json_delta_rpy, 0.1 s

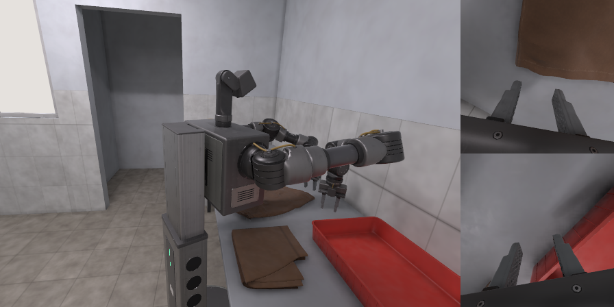R 520 -198 107, 0 0 -100, 50 -86 0, 45. L 691 44 68, 26 4 -96, -17 98 -1, 45. Base. Camera -361 -717 638, 50 81 -30, 85 -52 4

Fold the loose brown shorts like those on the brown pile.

{"left": {"position": {"x": 4.2, "y": -2.1, "z": -2.5}, "rotation": {"roll": 0.2, "pitch": -0.3, "yaw": 0.3}}}
